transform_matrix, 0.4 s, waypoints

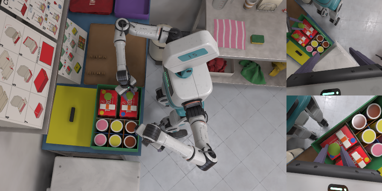R 370 -11 186, -10 18 -98, 87 49 0, 50. L 336 330 494, 0 0 -100, -64 77 0, 128. Base. Camera 434 482 1836, -9 -28 -96, -98 22 3
right matrix: -0.476 0.874 -0.099 0.370 0.855 0.486 0.182 -0.011 0.207 0.002 -0.978 0.186; gripper: 0.050
left matrix: -0.767 -0.642 0.002 0.336 -0.642 0.767 0.002 0.330 -0.003 0.000 -1.000 0.494; gripper: 0.128
base: 0.000 0.000 0.000

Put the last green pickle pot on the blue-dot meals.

right matrix: -0.477 0.874 -0.098 0.370 0.854 0.487 0.182 -0.011 0.207 0.002 -0.978 0.151; gripper: 0.047
